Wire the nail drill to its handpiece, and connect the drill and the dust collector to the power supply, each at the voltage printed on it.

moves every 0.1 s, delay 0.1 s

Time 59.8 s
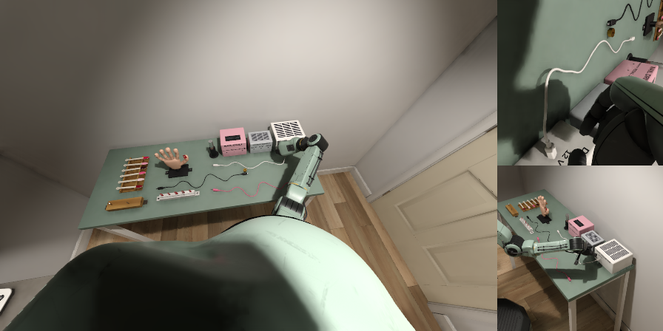C556 R556685409511560579407534487011t523535629i523578631m508552589r486549580e535645296 E525556

R487490489496506505500
R482493486494509507500
R477495483494511508500
R474497481493512509500
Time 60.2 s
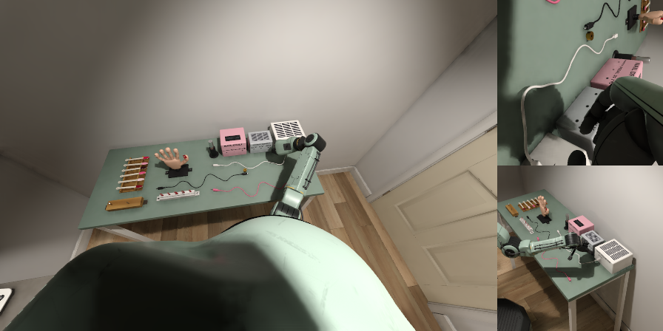C556 R549681403514567573403525496014t523533629i523580631m508552589r486549580e532648292 E525556

R473498480492512510500
R473499481492512511500
R472500482492512511500
R474501483493512510500
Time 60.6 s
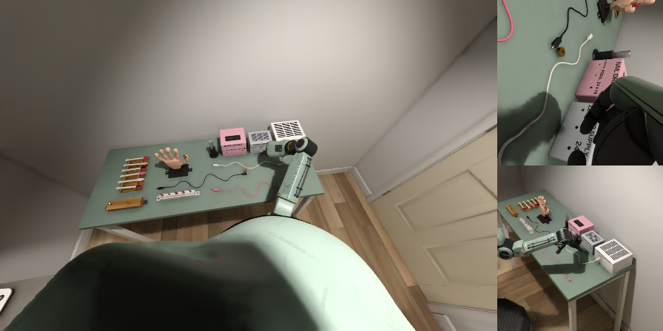C556 R537681394516577562401510513014t523533629i523580631m508552589r486549580e525654285 E525556

R474502484493513510500
R475502485492513511500
R475502486492512511500
R476502488492512511500
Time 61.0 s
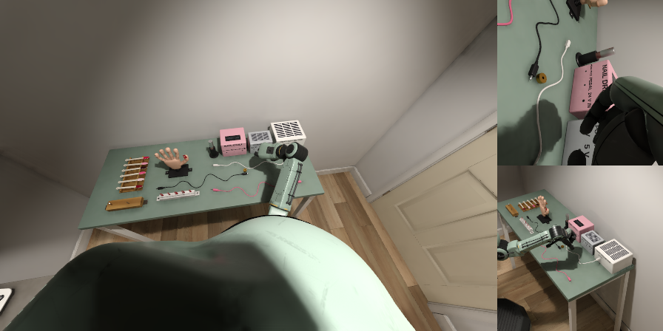C556 R525682387514586549405497532014t523533629i523580631m508552589r486549580e519658278 E525556

R476502489492513510500
R477503490492513510500
R477504492493512510500
R477504493493512511500
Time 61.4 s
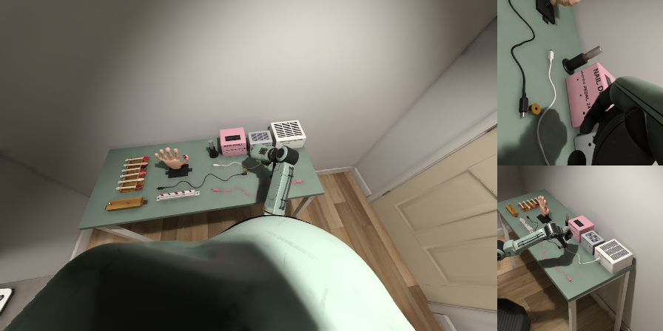C556 R515683381509593536415488551014t523533629i523580631m508552589r486549580e515660272 E525556

R477503494492512511500
R477503495492513510500
R477504496493513510500
R477505497493512510500
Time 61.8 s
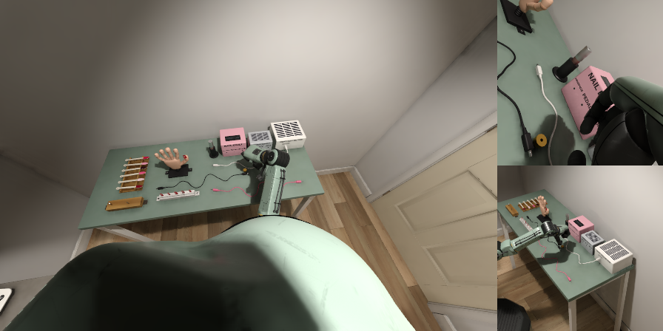C556 R504685378499597523429483568014t523533629i523580631m508552589r486549580e511661269 E525556

R477505499492512511500
R476506500492513511500
R476506502493513510500
R475506502493513510500
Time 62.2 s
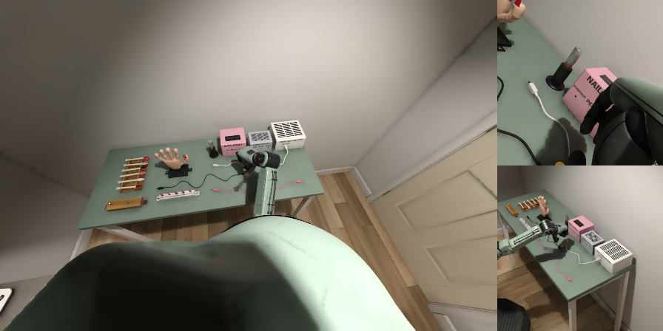C556 R492688377487598513447482583014t523533629i523580631m508552589r486549580e509662267 E525556

R475506503493512510500
R475506505493512510500
R474507506492513511500
R473509507492513510500
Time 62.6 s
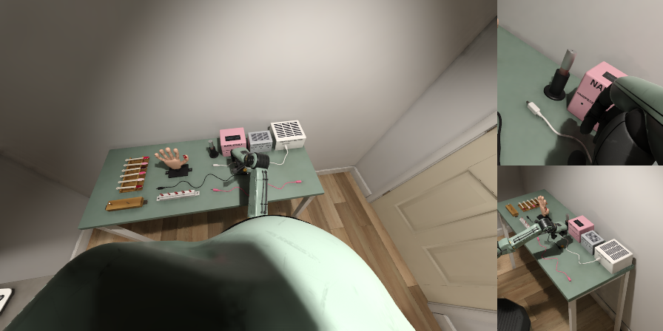C556 R481690379473596505467486593014t523533629i523580631m508552589r486549580e507662266 E525556

R473509508493512510500
R474509508494512510500
R477510507494511509500
R479511507495510507500
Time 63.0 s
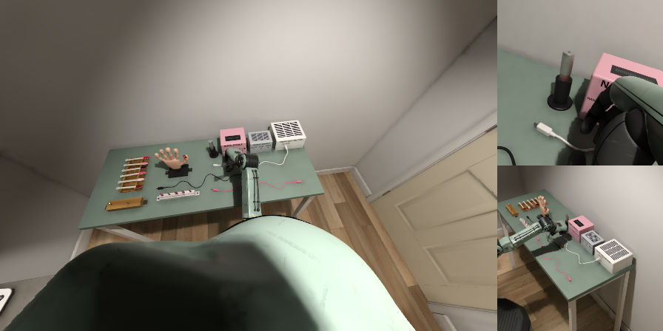C556 R468694383459591501487493599014t523533629i523580631m508552589r486549580e504661268 E525556

R482511507496508506500
R485510506496507505500
R489510505498505504500
R491510504499502502500
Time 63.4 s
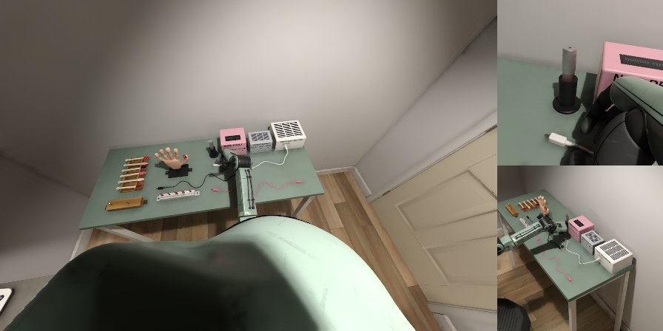C556 R460699386451587500499500600014t523533629i523580631m508552589r486549580e502661270 E525556

R495506501
R499502500
hold
hold
R495502503
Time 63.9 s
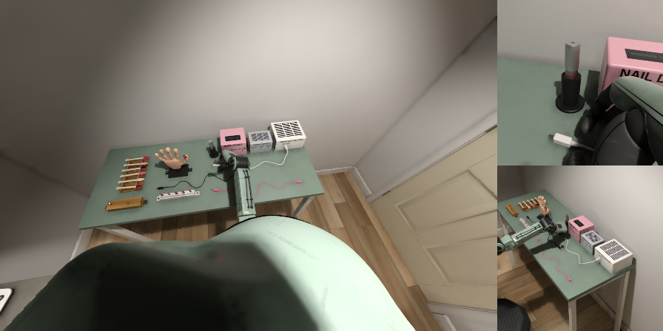C556 R459701386450587500500500600014t523533629i523580631m508552589r486549580e502661271 E525556

R490504506
R489506507
R489508506501501500500
R492511504
